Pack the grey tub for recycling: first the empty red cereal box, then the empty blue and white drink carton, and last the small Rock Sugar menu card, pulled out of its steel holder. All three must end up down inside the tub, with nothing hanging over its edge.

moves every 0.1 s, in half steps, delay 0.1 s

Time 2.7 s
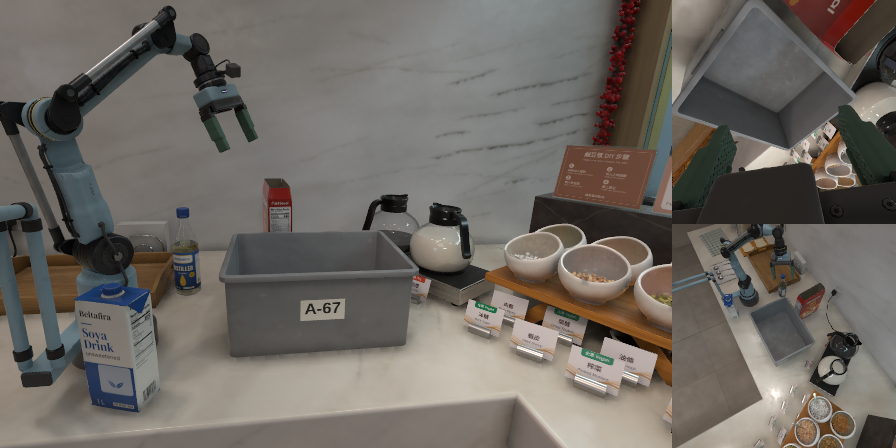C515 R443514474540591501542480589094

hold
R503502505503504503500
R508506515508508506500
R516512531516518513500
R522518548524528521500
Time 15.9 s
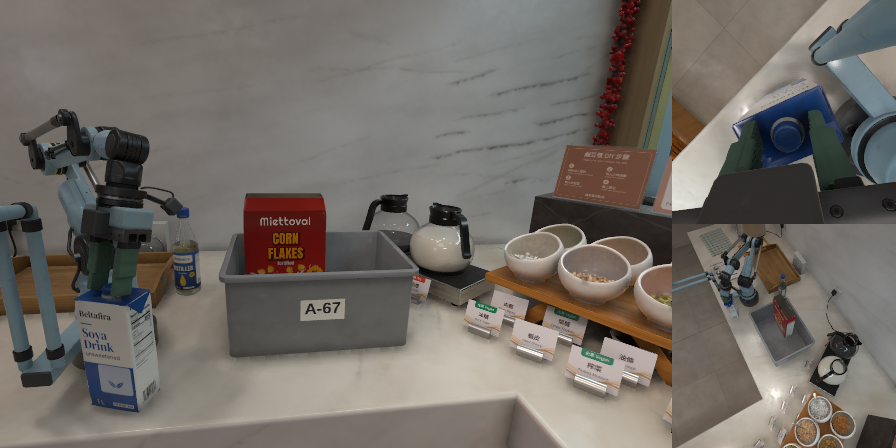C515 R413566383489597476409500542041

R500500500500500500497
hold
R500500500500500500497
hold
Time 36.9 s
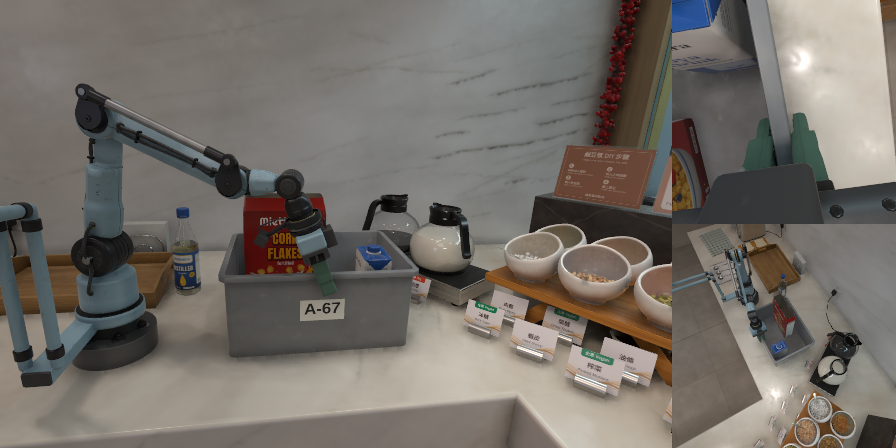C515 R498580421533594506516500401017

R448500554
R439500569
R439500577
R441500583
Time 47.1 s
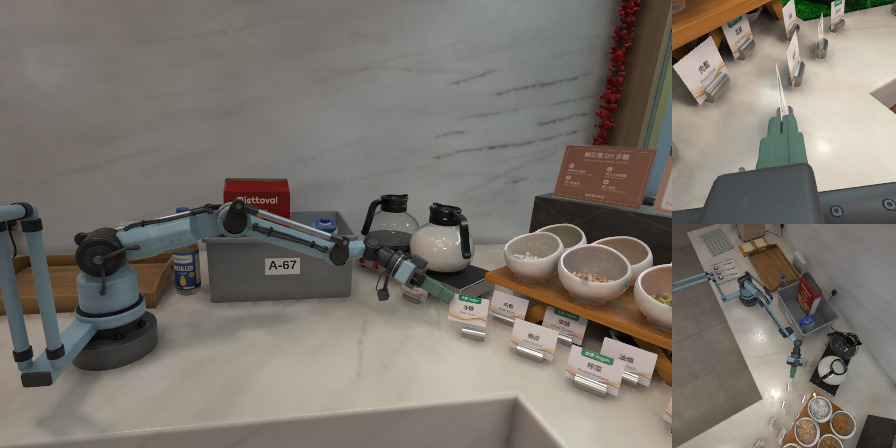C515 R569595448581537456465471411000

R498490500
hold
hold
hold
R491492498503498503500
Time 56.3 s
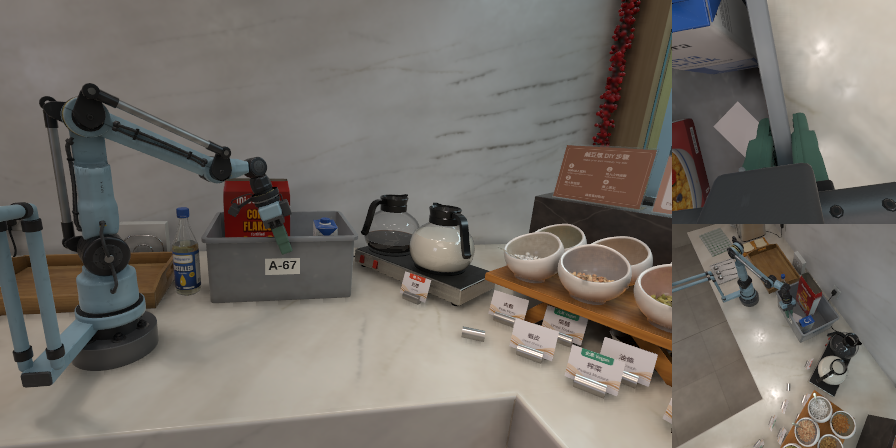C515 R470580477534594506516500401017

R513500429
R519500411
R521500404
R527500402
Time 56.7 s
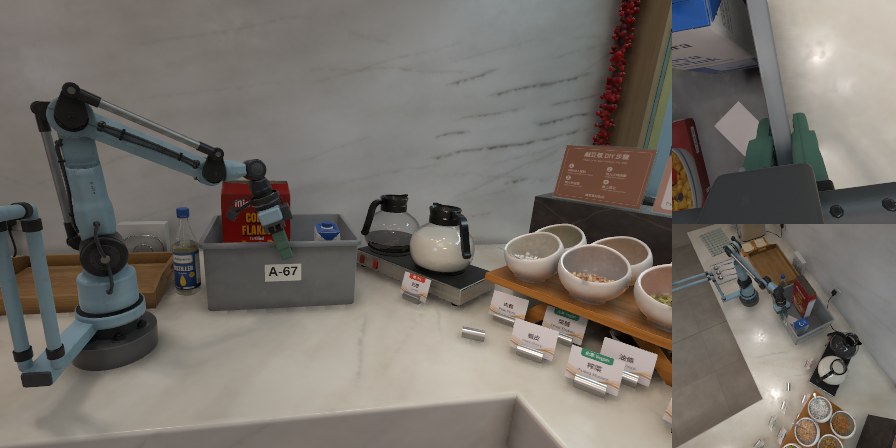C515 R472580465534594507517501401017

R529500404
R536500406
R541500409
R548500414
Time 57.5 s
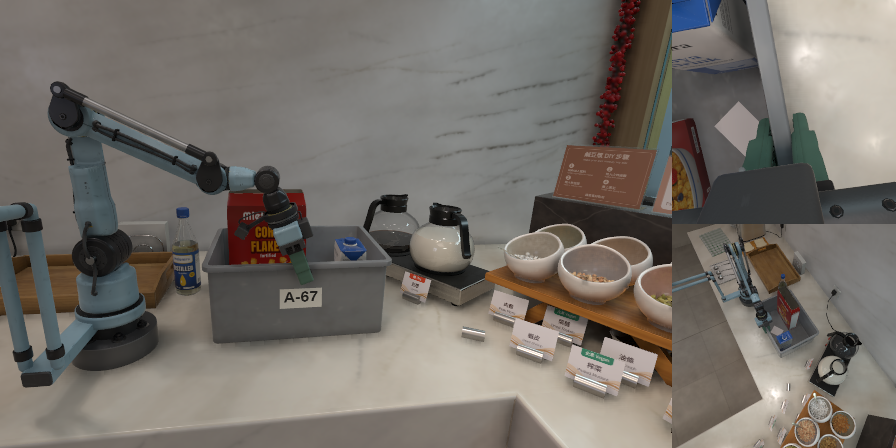C515 R488580431534594507517501402017

R548500453
R532500471
R520500482
hold
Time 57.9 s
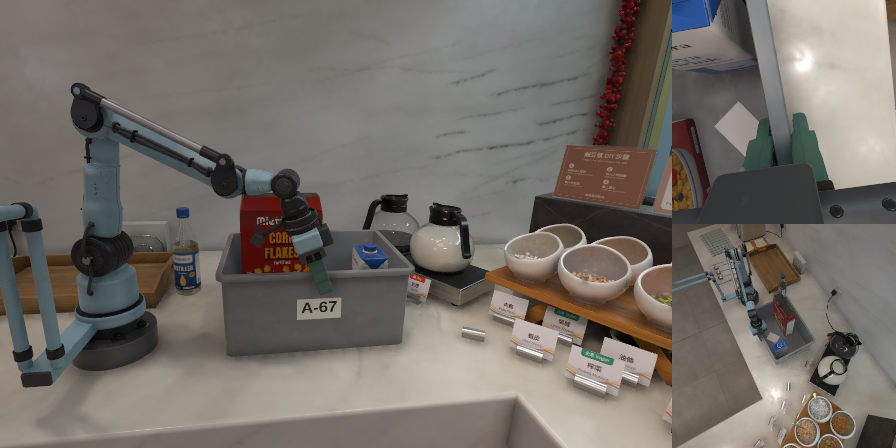C515 R497580421534594507517501401017

hold
hold
R501500498498502500533
hold
hold
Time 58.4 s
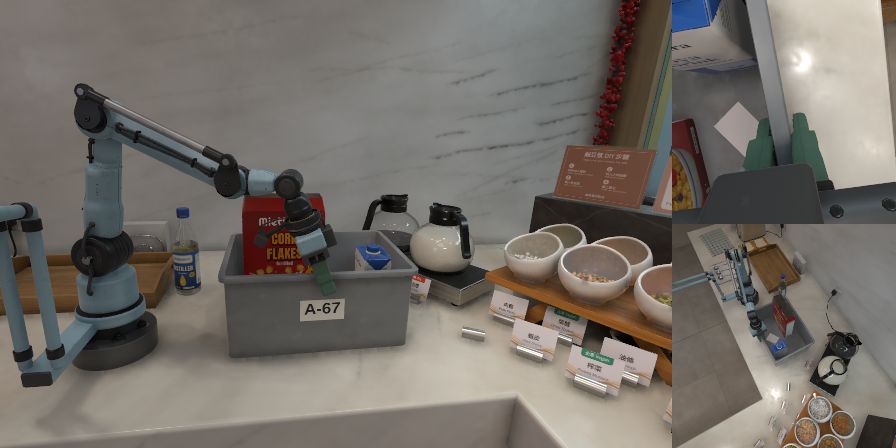C515 R498580420534594506517501401017

R500500500
hold
hold
R498498500500500500540
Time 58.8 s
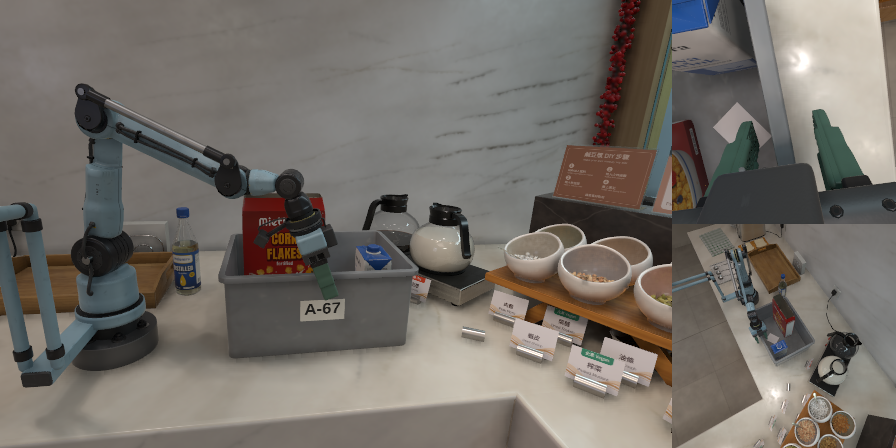C515 R498580420534594505516500401050

R494488500500500500540
R489472499500500500530
R479444497
R470422497
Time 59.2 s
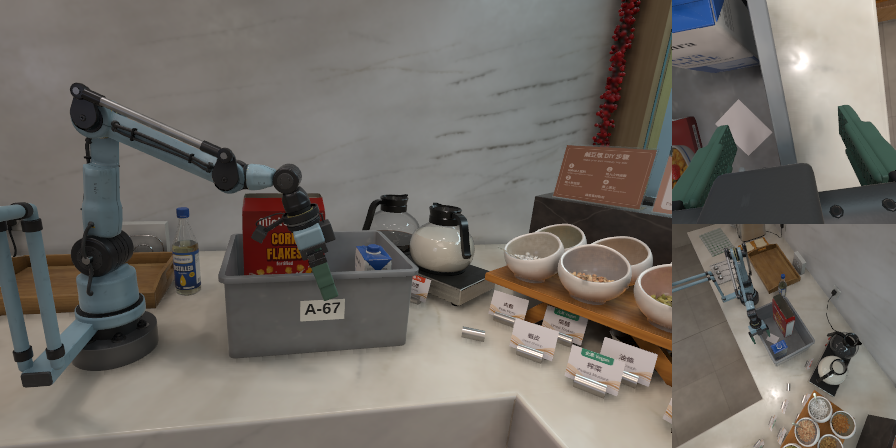C515 R497576420534594505516500401094

R463408499
R463410501
R470428503
R478454503
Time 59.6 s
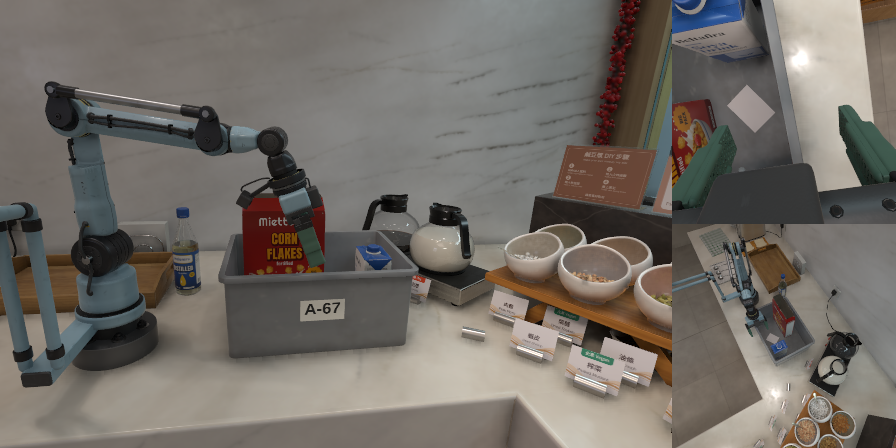C515 R490559420534594505516500401094

R488478503
R496492501
hold
hold
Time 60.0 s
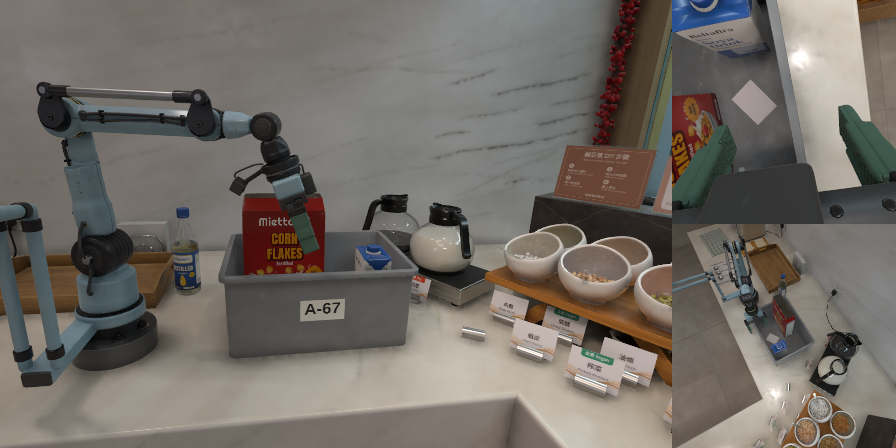C515 R488555420534594505516500401094

hold
hold
hold
hold
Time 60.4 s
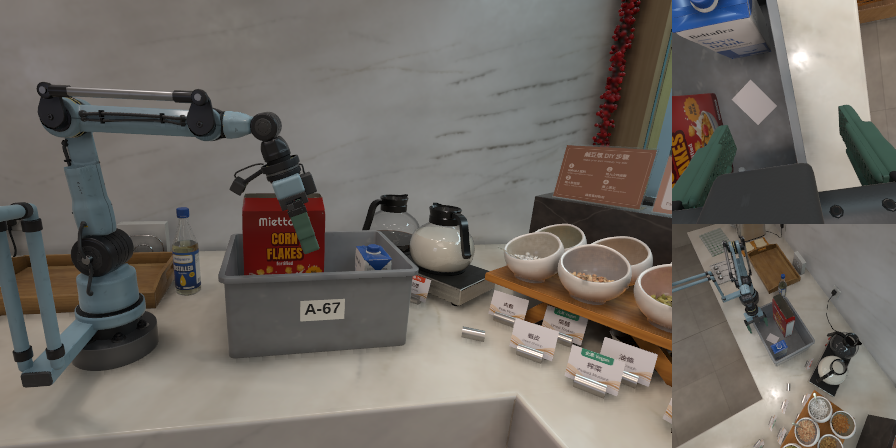C515 R488555420534594505516500401094

hold
hold
hold
hold
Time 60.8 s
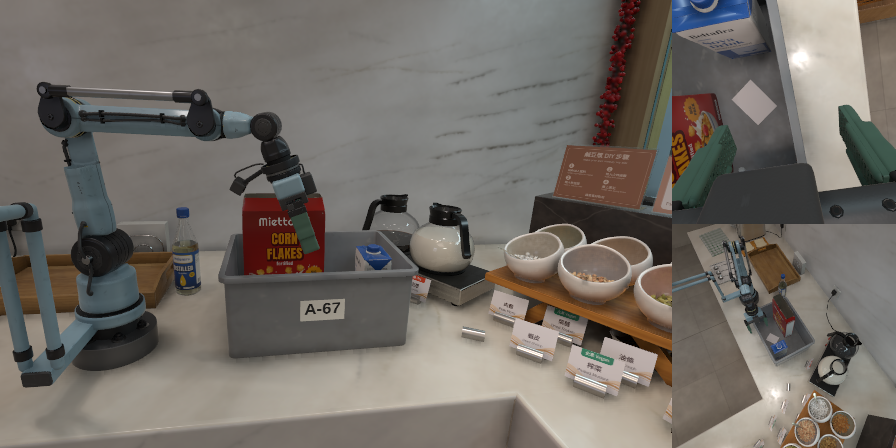C515 R488555420534594505516500401094

done
